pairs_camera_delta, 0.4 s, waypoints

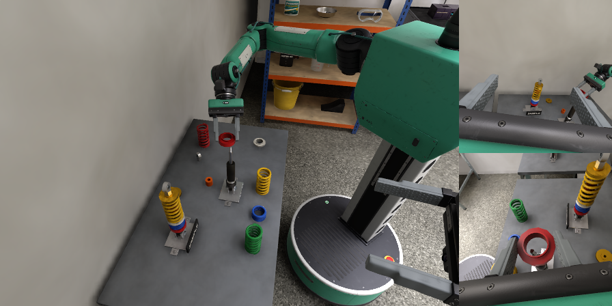R -8 -49 821, 3 100 -9, -100 3 -1, 54. L 193 86 325, -89 -21 41, 44 -65 62, 110. Base. Camera 1584, -2 -71 -70

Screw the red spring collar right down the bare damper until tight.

R: position x=+14 y=-1 z=+1 rotation rx=-0.1 ry=-1.2 rz=-1.4 grip=-10 | L: position x=+0 y=+0 z=+0 rotation rx=+0.0 ry=+0.0 rz=+0.0 | base forward=+0 left=+0 turn_left=+0.0
